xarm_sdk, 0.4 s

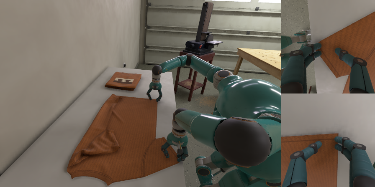R 501 -327 23, 1 0 -100, -100 0 -1, 33, tips 0 -26 146, 12 24 147, -12 25 147. L 377 180 22, 1 1 -100, 100 0 1, 35, tips 0 27 145, 12 -25 146, -12 -25 146. Base. Camera 488 673 622, 10 -87 -49, -99 -14 4
right.set_servo_cartesian([501.1, -326.8, 22.6, -179.6, -0.1, -90.0])
right.set_gripper_position(225)
right.move_thumb(0.0, -25.7, 145.6)
right.move_index(11.5, 24.5, 146.7)
right.move_middle(-11.5, 25.1, 146.7)
left.set_servo_cartesian([377.1, 179.5, 21.5, 179.6, -0.4, 90.0])
left.set_gripper_position(235)
left.move_thumb(0.0, 26.7, 145.0)
left.move_index(11.5, -25.3, 146.2)
left.move_middle(-11.5, -25.3, 146.1)
base.move(0.0, 0.0, 0.0)

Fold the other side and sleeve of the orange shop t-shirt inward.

right.set_servo_cartesian([501.1, -326.8, 16.2, -179.7, -0.1, -90.0])
right.set_gripper_position(232)
right.move_thumb(0.0, -26.5, 145.8)
right.move_index(11.5, 24.8, 146.8)
right.move_middle(-11.5, 25.4, 146.7)
left.set_servo_cartesian([376.9, 179.5, 17.0, 179.6, -0.4, 90.0])
left.set_gripper_position(233)
left.move_thumb(0.0, 25.7, 145.0)
left.move_index(11.5, -25.1, 146.2)
left.move_middle(-11.5, -25.1, 146.2)
